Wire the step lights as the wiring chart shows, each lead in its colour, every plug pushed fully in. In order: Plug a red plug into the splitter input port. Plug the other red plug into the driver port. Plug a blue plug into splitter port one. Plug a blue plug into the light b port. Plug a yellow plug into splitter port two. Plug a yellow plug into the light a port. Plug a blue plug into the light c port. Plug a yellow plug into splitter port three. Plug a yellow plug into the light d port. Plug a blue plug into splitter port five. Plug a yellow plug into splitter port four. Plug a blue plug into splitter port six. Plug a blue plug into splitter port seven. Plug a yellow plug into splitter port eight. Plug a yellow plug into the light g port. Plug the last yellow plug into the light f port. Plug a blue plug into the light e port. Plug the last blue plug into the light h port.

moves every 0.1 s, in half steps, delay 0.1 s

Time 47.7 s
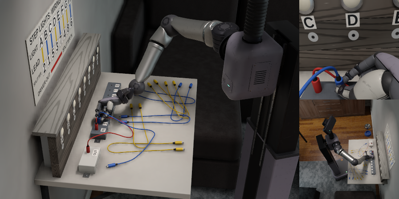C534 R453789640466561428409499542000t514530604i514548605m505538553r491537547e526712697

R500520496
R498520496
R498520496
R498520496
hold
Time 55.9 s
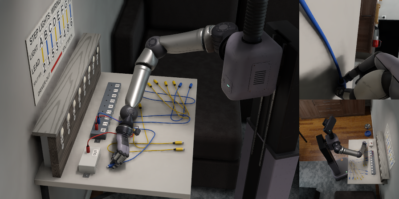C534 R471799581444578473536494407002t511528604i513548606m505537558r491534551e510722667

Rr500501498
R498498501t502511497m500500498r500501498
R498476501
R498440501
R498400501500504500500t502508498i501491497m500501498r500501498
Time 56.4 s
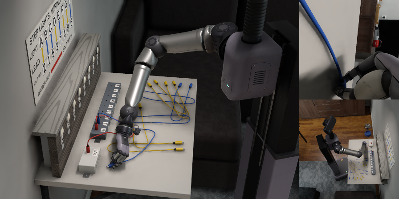C534 R471798581444579473536494407002t512528604i514548606m505537554r491535549e510721668

R492372506500508500500t502507498i501492497m500501499r500501499
R482354514497514499500t502508498i501491497
R464366531492524497500t501510497i501490496
R438396552487536495500t501511496i501489496
R414448568483546496500t502512496i502488496
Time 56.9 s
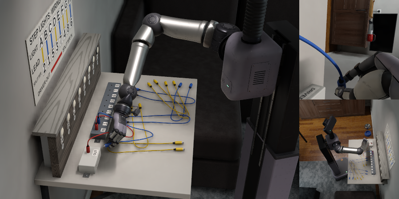C534 R467773583442578476529493405003t512528604i514548606m506538553r491536547e508696670

R400500577479552498500t501509497i501491497
R400536570480548500500t501505499i501494499m500500501
R408556558485538500500t501506499i501493498r500500501
R422554541490526502500t501507498i501491497
R440546527495516502500t501509498
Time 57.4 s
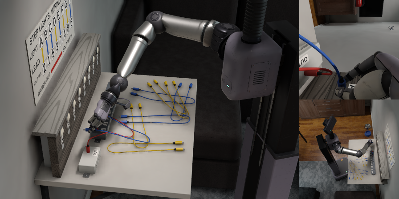C534 R448771598438577485497479402003t512527604i513549606m506538554r491536548e511701678

R458534514t502511497i502490497
Ri502489496m500500499r500500499
Rt501510497i502490497
Rt501506498i501493498
Ri501494498m500499501r500500501
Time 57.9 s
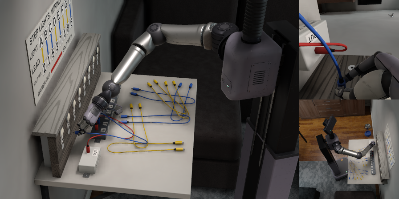C534 R439777601437576488490477403003t512528605i514548606m506538553r491536548e511712677

Rm500499502
R500500500r500499502
R496496500m500500502
R490492498
R488492497
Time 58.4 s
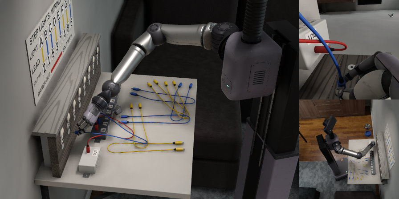C534 R439777601436576488490477403003t512528604i514549606m506537556r491535549e511712677

R488496499
R489500500
R487502501
R488502499
R490502498
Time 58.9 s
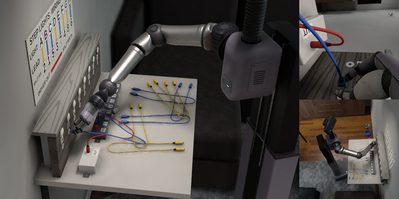C534 R436776601436576488491477403003t512528604i514549606m506537556r491535549e511712676

hold
hold
hold
R497502499t500508498i501492498
Rt500512496i501488496m500500499
R494502501t500516494i502484493m500500498r500501499
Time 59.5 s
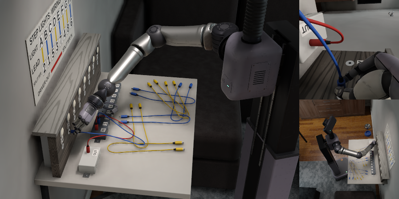C534 R435776601436576488491477403003t513528604i514549606m506537556r491535549e511713675

R492502501t501519493i503481492r500501498
R490504502t501522491i504479490m500500498
R490504502t502524490i505477489
R490502502t502526488i505474486
Rt502527487i505473485m500501499
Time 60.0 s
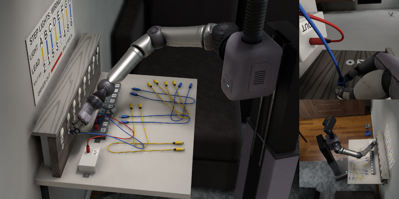C534 R434776601437576488491477403001t513529604i514548606m506537554r491536548e511714674

hold
Rt502526488r500501499
hold
hold
R490502502
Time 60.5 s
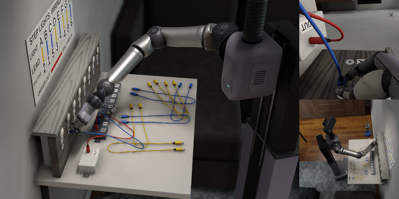C534 R434776601437576488491477403002t513529604i514548606m506538553r491537547e511715674

R486502504
R483504505
R480504504
hold
hold
hold
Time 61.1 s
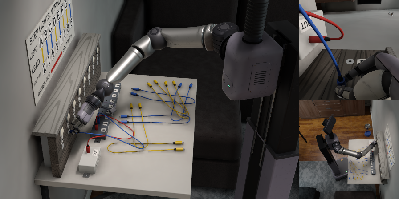C534 R433776601437577487491477403002t514529604i514547606m506538553r491537547e511716674

R483502505
R482502504
hold
R482502504
hold
hold
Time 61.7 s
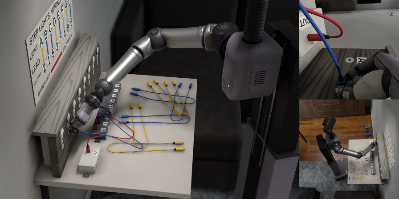C534 R432776601437577487491477403002t514529604i514547606m506538553r491537547e511716673

R493502503t499520491i503479490
R497502503t500507498i501493498
R499502503t500499500i500501500
R503500501t500498500i500502500
R514486502t500496500i500502499
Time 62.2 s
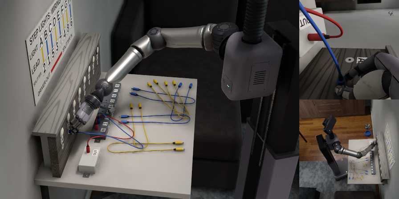C534 R432776602437576488491477403003t514528604i514549606m506538553r491537547e511715674

R533472505t500496500i500503499
R564460507500504500500t500493500i499509499m500499504r500499504
R591462508500510500500t499495500i498508500m500498506
R609476509500528500500m500498506r500499504e510394522
R616494510501548497500i499501500m500500505r500499504e505412502
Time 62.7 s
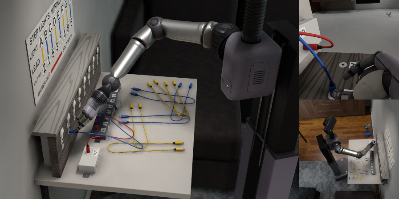C534 R441770602436576489489476403014t513521604i513558605m506537556r491536550e511703678

R614508511505568496500m500500504r500499504e494438476
R608516512508582494500m500500502
R598518509508590494500m500500502r500499502
R590518506508592494500
R585518504507594495500e470530402
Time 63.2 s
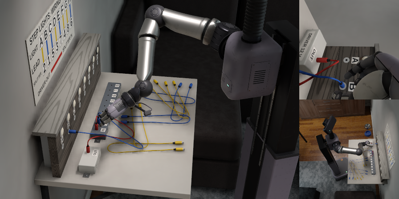C534 R463770606440577520446478419015t513520604i513559605m506536562r491534554e509692673

R580516502507596495500e475546404
R574516500504596494500
R572514499504596494500e488546409
R570514500501596493500e494524402
R568514501501596493500e499508404
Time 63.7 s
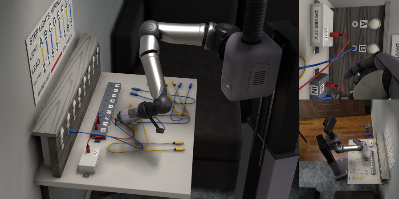C534 R480773609470578555406484471015t513520604i513559605m506536562r491534555e505700653

R567516499499596494500e504500411
R566514501499596494500e506494425
R567514503498596495500e506490440
R568516505498596495500
R571516508496596495500
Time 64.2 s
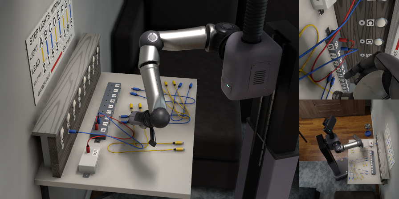C534 R495776611515578561408488538015t513520604i513559605m506536562r491534555e505701637

R575520511496596495500
R580522513496594495500
R585526515494592496500
R592532516495588498500e496454502
R597540516495578498500
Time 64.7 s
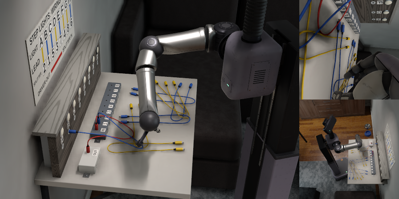C534 R512779612552579534454492588015t513520604i513559605m506536562r491534555e505708640

R589546513498562501500e497452488
R577554512497544499500
R554556509
R533550505
R516534502500504500500
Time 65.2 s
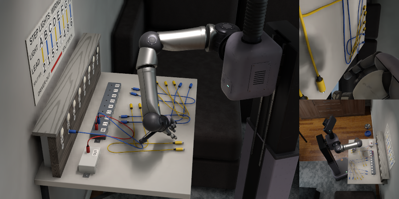C534 R530789614561579508494495600015t513520604i513559605m506536562r491534555e505704639

R506520499
hold
hold
hold
hold
R501508497
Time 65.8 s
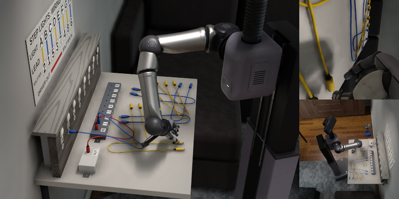C534 R532793615561579507495495600015t513520604i513559605m506536562r491534555e505707639

R501518497500498500500
R502526499
R502530499
R504528498
R501524497
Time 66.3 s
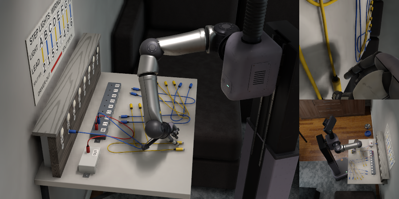C534 R532797615562578508494495600015t513520604i513559605m506536562r491534555e506709637

R501518497
R502512499
Rt501499501
Rt503499501
Rt503502501i500496500
Rt503503501i500495500
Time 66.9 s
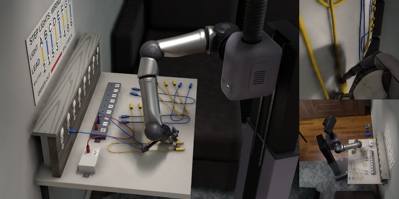C534 R532799614561579507495495600014t510521604i512559605m506536562r491534555e506711637

Rt503504501
Rt503505500i501494500
Rt503506500i501494500
Rt503507500i501493500
Rt503506500i501492500
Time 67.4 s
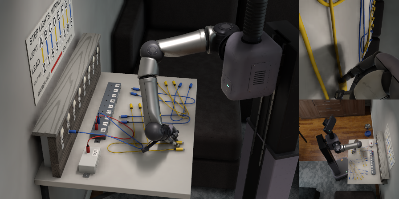C534 R532799615561579508494495600008t510525605i512554606m506536562r491534555e506711637

Rt503506500i501491499
Rt502506500i501490499
R504510498498500501500t502503499i501490498
Rt503506498i502489497m499500499
Rt503510497i502485495m500500498r500500498
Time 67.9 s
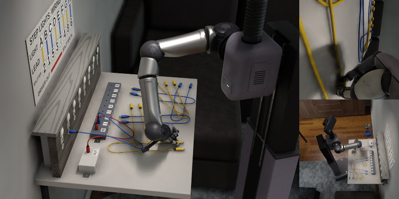C534 R532799615561578508494494600002t510529605i513551607m506536563r491534555e506711636

Rt503513496i503482494m500500497
Rm500500497r500500497
Ri503482494m500500497
Rm500500497r500500498
Rr500500498
Rm500500497r500500498
hold
R503498497m500500498r500501498
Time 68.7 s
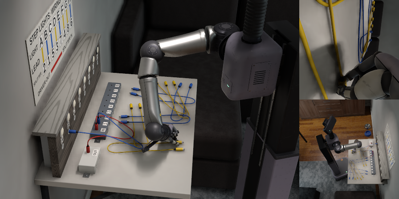C534 R532799615561578508494494600000t511531604i513551607m505537556r491534550e506711636

R501476497499500503500m500500498r500501498
R497440499499498507500
R491400504497494512500t501509497i502487496m500501498r500501498
R479376512494486522500t501507498i502490497m500501500r500501499
R461366521493478534500r500501501
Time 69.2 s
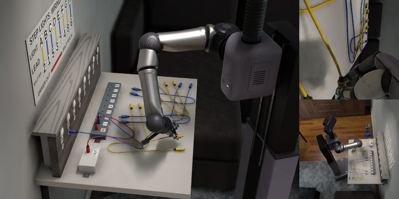C534 R530788615557582508492496600002t511529605i513549607m506537553r491535547e505704639

R439376531492470545500t501510497i502489496m500500501
R419396540488462553500t502512496i502488496r500500501
R402424550485458559500t502513496i502487496r500500499
R389452556481456561500t502514495i502486495m500500499
R382476561475454561500t502514495i501484494
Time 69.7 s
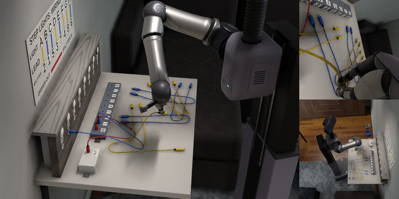C534 R514766623523597509469498595002t511529605i514549607m506537554r491536548e508677650

R378494560470452561500
R378508560465452559500t503514496i503485495
R381518561461452556500
R382526561458450553500
R382534561454450553500
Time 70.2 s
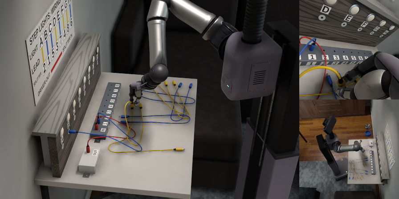C534 R486765635481597485440500580002t510529605i515548607m506538553r491536547e516670671

R384544560450450550500e565588646
R389554560448450547500
R401564559451454541500
R418572556457458532500t505514496
R440574548468468523500
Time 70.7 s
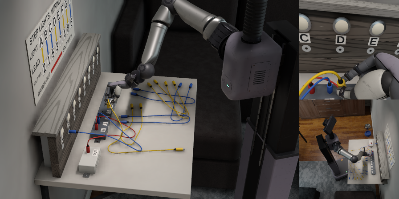C534 R461773644464573442416501553001t510529605i515548607m506538553r491536547e527688698

R464570538480478513500
R483556525488488507500
R495536513493494503500
Rt504513496i500488496m500500499
Rt504509497i499491497
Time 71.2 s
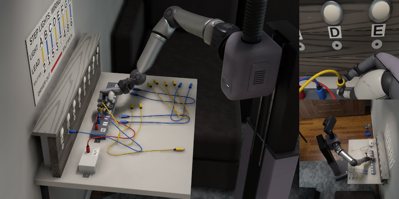C534 R455784649467561428409500542002t511529605i515548607m506538553r491536547e530704702

R500504500t504508498i500492497m500500501r500500501
Rm500500502
Rt502509498m500500503r500499502
Ri501492498
R500504500
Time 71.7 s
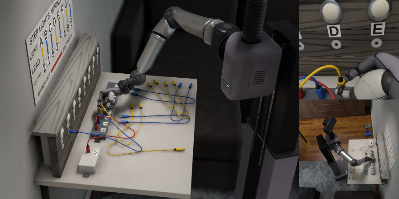C534 R455784650467561428409500542003t513528605i513549606m506537555r491535549e530705702

R498510501
R496514500
R496518500
R497518499
R500514500t500509497
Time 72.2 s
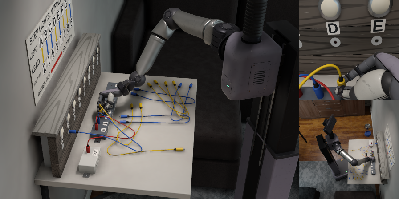C534 R454786650467561428409500542002t513529605i513550607m506538556r491535549e529706701

R502510499
hold
hold
Rt500510497i502489497
Rt500511497i502488496
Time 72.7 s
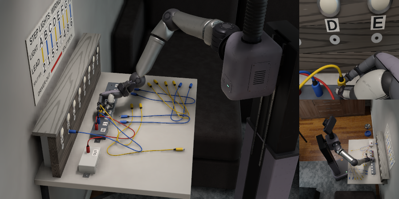C534 R454787650467561428409500542002t513529605i513550607m506538556r491535549e528707700

Rt500512496i502487495m500500499r500501499
Rt501514495i502485495m500500498
R501504497t502522491i504478491m500500499
R501506497t504530485i506470484m500500499r500500499
R503508497i506469484m500500499
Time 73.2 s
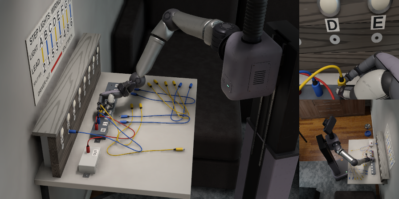C534 R454787650467561428409500542001t512530605i513549607m506538554r491536548e528707700

R503510497r500500499
R503512497t503529486m500500499
R501514497
R501514497
hold
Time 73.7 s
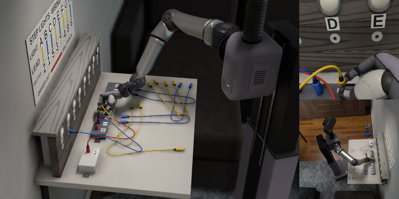C534 R454788650466560428409499542000t512530604i514549607m506538553r491536547e527707700

hold
R503514497
R503518497
R503520497
R503524497
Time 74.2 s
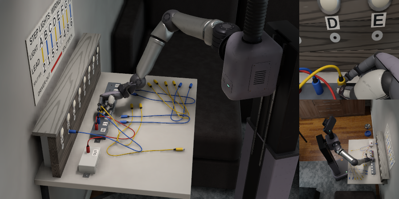C534 R454789649466560428409499542000t512530604i514549607m506538553r491536547e527708700

hold
hold
hold
hold
R504510498t502522491i504476489
R504506498t501508498i501491498
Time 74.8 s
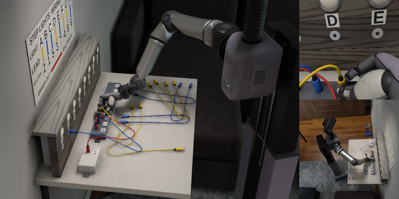C534 R454790649466560427409499542000t512531604i514549607m506538553r491536547e527708699

R504504498t500499500i500501500
R504502500t500498500i501502500
R511492515t500496500i500502499
R523478533502500499500t500496500i500504499
R541448543504502498500t500490500i498514498m500499504r500499503
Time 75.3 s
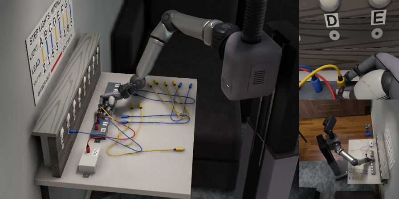C534 R455790650467561428409500542004t512528605i514551607m506538553r491536547e528708700

R555422539507506497500t500493500i499510497m500499506r500499504
R563420509511512495500i499505499m500499506r500499505
R566432477514514492500m500500505r500499505
R569448452521516488500i500498500
R577462437531522480500m500500502
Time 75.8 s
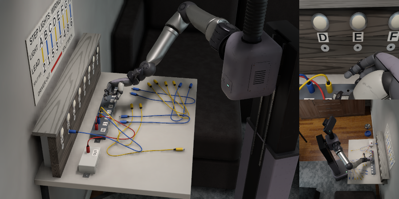C534 R465776656463566434412499548016t512520605i513560606m506536560r491534553e546704712

R590472426539530470500r500500501
R600482419547540462500m500500501
R603490415552548455500
R601498416556550449500
R598500415555552445500
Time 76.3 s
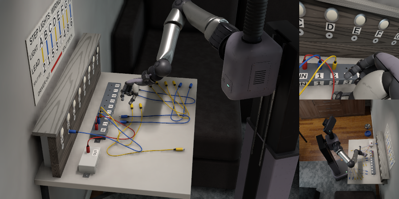C534 R483769643467587463426501567016t512520605i513559605m506536562r491534555e534695705

R595500414550552441500
R595500412547554438500
R596504410541554434500e439506337
R595508408535554430500e459516352
R598516404526552430500e474526367
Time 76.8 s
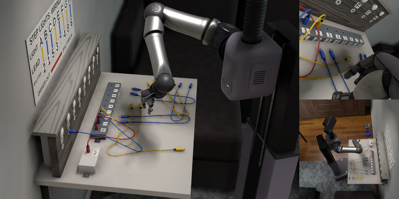C534 R504769628502600504456497590016t512520605i513559605m506536562r491534555e508688667

R600526404520552432500e485534382
R595548408515546439500
R586572416509540446500
R568592435506530458500
R547602457503522472500
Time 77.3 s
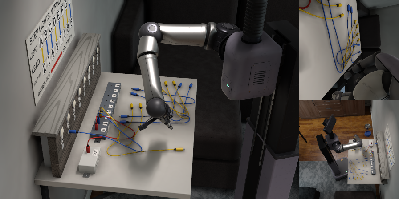C534 R525776610550586511487494599016t512520605i513559605m506536562r491534555e505698643

R527592477
R515576489499506494500
R507548495
hold
hold
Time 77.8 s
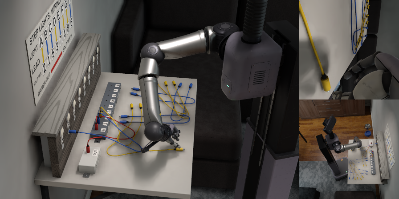C534 R532792605562578507496494600016t512520605i513559605m506536562r491534555e507713635

hold
hold
R502510499499500503500
R504518498
R504528498
R504530498498502501500
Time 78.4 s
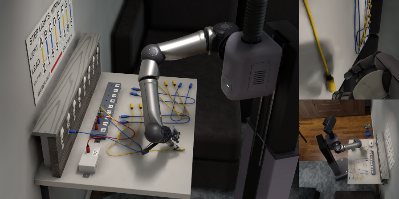C534 R532794605561579507496494600016t512520605i513559605m506536562r491534555e507714635

R502528499
R502524499
R502518499
R502512499
R502510499t502500500
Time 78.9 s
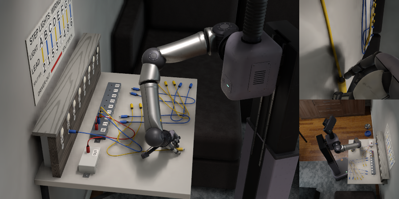C534 R532799604561579505497495600015t511520604i513559605m506536562r491534555e508717634

hold
Rt504504500i500497500
Rt503504500i500496500
Rt503505500
Ri500495500
Rt503505500i500494500
Ri501494500
